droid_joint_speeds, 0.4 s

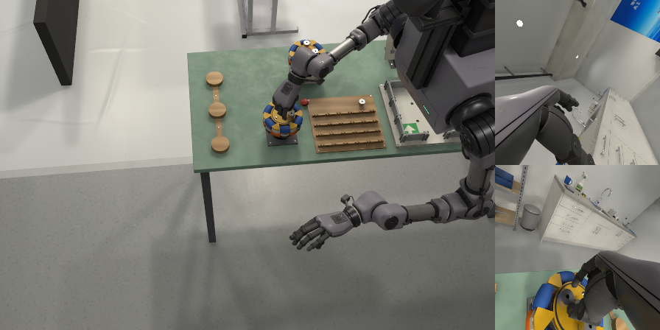R joints -33 37 124 40 -49 -16, 312 -333 952, 1 0 -100, 85 53 0, 15, tips 13 25 124, 22 65 125, 5 43 74, -11 40 66, -27 38 60. L joints -18 8 125 158 25 -167, 485 216 1096, 72 25 -65, -69 13 -71, 96, tips 15 12 123, 26 -105 124, 5 -106 125, -16 -106 122, -40 -102 103. Torso joints 632. Base. Camera 876 718 2556, -19 -48 -86, -94 35 1

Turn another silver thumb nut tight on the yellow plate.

[0.04, -0.28, 0.09, -0.16, -0.20, -0.07, 0.85, 0.000, 0.000, 0.000, 0.000, 0.000, 0.000, 0.000, 0.000, 0.000, 0.000, 0.000, 0.000, 0.000, 0.000, 0.000, 0.01, -0.01, -0.01, 0.00, 0.00, -0.01, 0.00, 0.000, 0.000, 0.000, 0.000, 0.000, 0.000, 0.000, 0.000, 0.000, 0.000, 0.000, 0.000, 0.000, 0.000, 0.000, 0.000, 0.000, 0.000, 0.000]
